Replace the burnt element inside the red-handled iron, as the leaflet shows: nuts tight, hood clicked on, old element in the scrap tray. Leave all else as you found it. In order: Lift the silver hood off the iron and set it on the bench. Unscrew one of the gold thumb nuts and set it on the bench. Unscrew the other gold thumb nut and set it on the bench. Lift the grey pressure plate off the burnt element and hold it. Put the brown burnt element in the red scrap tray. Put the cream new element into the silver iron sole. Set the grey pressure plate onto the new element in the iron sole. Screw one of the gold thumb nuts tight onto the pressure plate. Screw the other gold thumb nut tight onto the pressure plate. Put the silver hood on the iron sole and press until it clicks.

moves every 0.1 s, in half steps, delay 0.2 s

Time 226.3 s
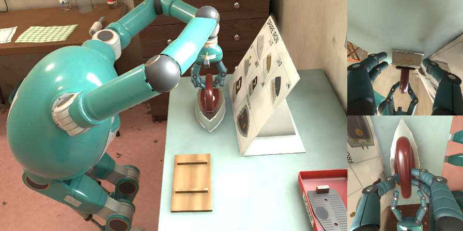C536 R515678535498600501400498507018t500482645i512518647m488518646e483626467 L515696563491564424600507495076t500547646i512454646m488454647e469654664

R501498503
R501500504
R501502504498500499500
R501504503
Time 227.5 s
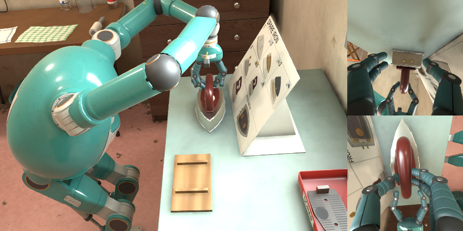C536 R515678535499600500400499507022t500481645i512520647m488520647e483626468 L515696563491564424600507495076t500547646i512454646m488454647e469654664

R500502500
hold
Rt500499500i500502500
R500488500t500498500
R498466499501500498500i500501500
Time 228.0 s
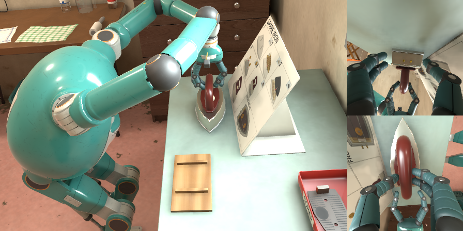C536 R515679536499600500400499507026t500479645i512521646m488522646e484626468 L515696563491564424600507495076t500547646i512454646m488454647e469654664

R498460499t500504501i500495500m500497501
R498478499t500504501i500495500
Rt500504500i500495500m500496500
Rt500505500i500495500m500495500
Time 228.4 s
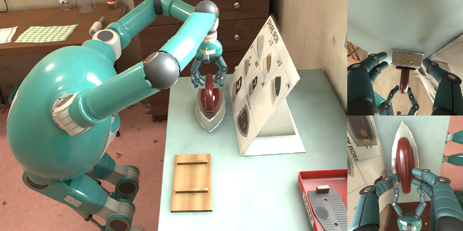C536 R515673535499600500400499507027t500478645i512522647m488521646e482624468 L515696563491564424600507495076t500547646i512454646m488454647e469654664

Ri500495500m500495500
Rt500503499i500498499m500498499
Rt500514494i500489496m500489496
Rt500505498i500497499m500496499
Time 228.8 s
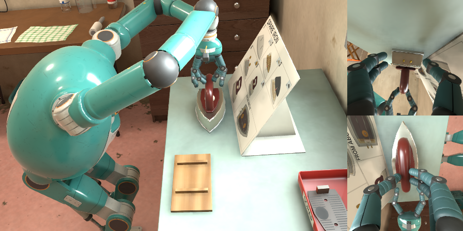C536 R515673536499600500400499507014t500484646i512515647m488516647e482624468 L515696563491564424600507495076t500547646i512454646m488454647e469654664

R500504500t500511496i500492498m500492498
R500512500t500493503i500503502m500503502
R501520498t500492503m500504502
R503528499t500491503i500504502
